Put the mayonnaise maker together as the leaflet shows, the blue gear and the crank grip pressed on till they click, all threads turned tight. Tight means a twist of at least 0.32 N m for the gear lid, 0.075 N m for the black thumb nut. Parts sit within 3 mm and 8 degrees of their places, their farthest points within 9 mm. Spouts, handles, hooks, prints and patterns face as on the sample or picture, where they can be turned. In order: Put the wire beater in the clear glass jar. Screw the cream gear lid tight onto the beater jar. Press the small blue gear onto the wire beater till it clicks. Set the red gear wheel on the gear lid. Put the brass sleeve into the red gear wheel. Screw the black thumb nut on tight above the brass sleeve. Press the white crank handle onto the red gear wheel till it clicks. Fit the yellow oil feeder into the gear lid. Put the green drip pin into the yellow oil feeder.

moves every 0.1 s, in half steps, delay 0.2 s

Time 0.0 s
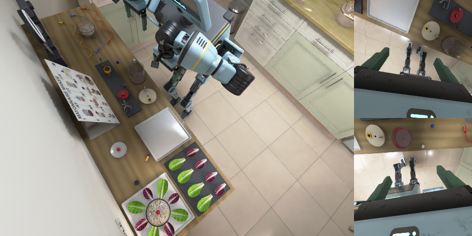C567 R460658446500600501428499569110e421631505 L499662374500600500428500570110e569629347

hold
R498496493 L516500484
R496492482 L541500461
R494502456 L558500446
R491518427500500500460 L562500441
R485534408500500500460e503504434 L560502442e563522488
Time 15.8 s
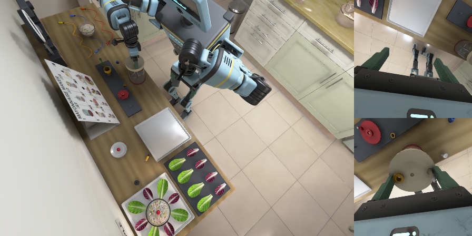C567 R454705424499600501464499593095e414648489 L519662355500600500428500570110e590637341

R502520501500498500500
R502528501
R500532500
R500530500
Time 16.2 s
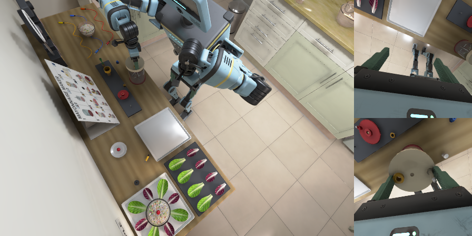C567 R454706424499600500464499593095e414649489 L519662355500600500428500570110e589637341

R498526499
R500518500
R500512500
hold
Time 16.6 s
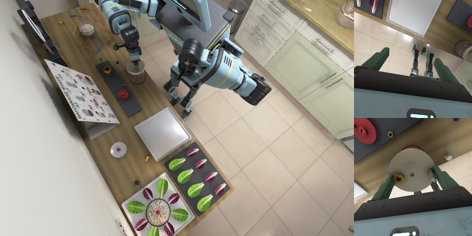C567 R454713424499600500463499593095e413652489 L519662355500600500428500570110e589637341

hold
hold
R500506500498516499500
R502508501498536499500e502494501
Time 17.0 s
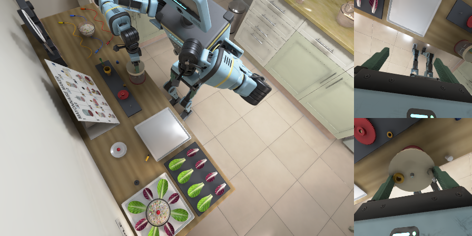C567 R454714424499600501463499593095e412653488 L519662355500600500428500570110e589637341

R502508501498564499500e504488499
R502508501498588499500e504488501
R503508499498600499500e504488499
R501508498498600499500
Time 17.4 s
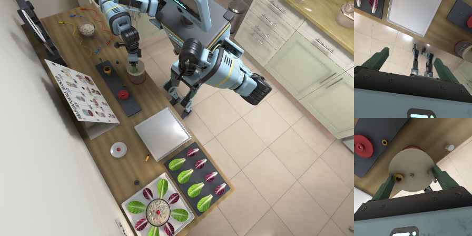C567 R454714424500600501498499600095e413651488 L519662355500600500428500570110e590637341

R501508498497602501500
R501508498497602501500
R501508498497602501500e506482500
R499508497497602501500e506482500
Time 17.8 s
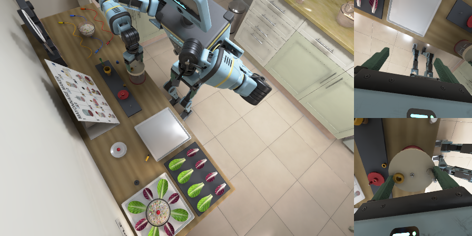C567 R455714424500600501567499574095e414649488 L519662355500600500428500570110e590637341

R499508497497602501500e506484500
R499508497497602501500e507484498
R499508497499602502500e508484496
R497508497499602502500e507484498
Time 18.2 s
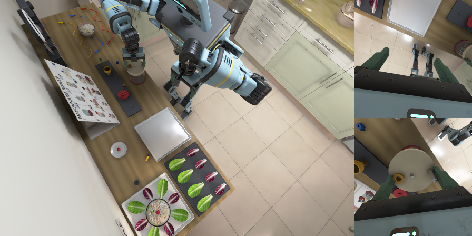C567 R455715424501600501600499508095e415645488 L519662355500600500428500570110e590637341

R496508499499602502500e510482497
R496508499499602502500e510482495
R496508499499600502500e510482495
R496508499502602501500e510482495
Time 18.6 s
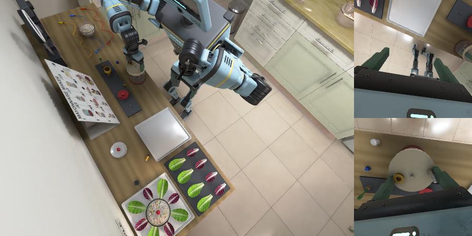C567 R455715424501600500577500436095e417641488 L519662355500600500428500570110e590637341

R496508501500602500500e501502496
R497508501500602500500e496508501
R497508501500602500500e503496497
R497506501500602500500e509484499
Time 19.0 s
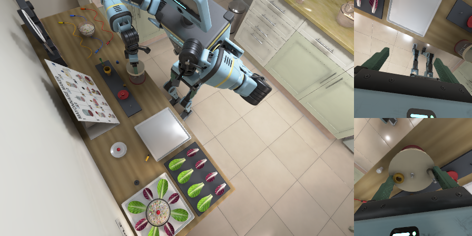C567 R454715423500600500513500401095e418639488 L519662355500600500428500570110e590637341

R497506501500602500500
R497506501500596500500e513476498
R499504502500576500500e524460498
R502502501500548500515e551426492
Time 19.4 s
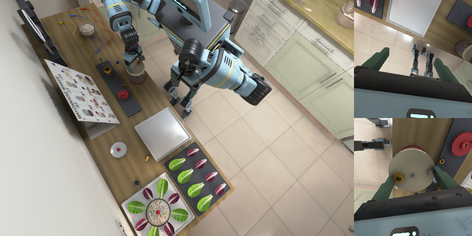C567 R454715423500600501449501414095e420636488 L519662355500600500428500570110e590637341

R500500500500524500500e549434491
R499500502500508500500
hold
hold
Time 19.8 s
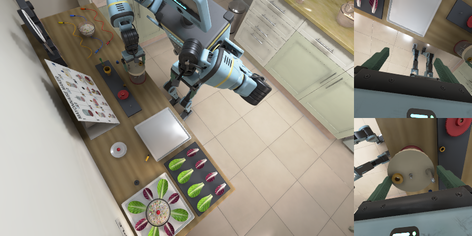C567 R454715424500600501419501441110e428624487 L519662355500600500428500570110e589637341

R498500499
hold
hold
hold
R500496500
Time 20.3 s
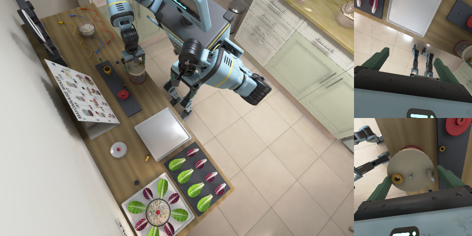C567 R454715424501600501419501442110e428624487 L519662355500600500428500570110e590637341

R500494500500494500500e490510503
R503496499500458500500e461550508
R502500501500420500500e447576505
R498502499500404500500
R498500499500402500478
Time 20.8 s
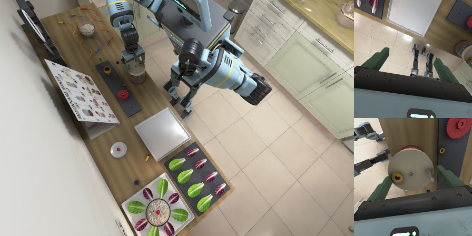C567 R454714424500600501422501437110e424628488 L519662355500600500428500570110e590637341

R503502499502400501500
R503500499501400503500
R502500501500400500500
R502500501500402500500e493514502
